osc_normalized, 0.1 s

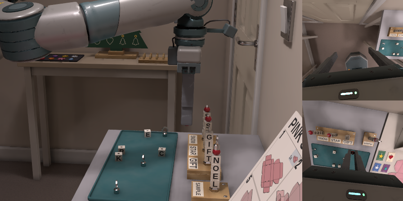R 644 -547 150, -1 1 -100, -18 -98 0, 15. L 691 -3 314, 0 0 -100, 0 -100 0, 128. Camera 485 -1440 468, 8 95 -29, 100 -9 0

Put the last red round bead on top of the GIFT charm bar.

[0.071, 0.028, 0.003, 0.000, 0.000, 0.000, 1.00, 0.000, 0.000, 0.000, 0.000, 0.000, 0.000, -1.00]
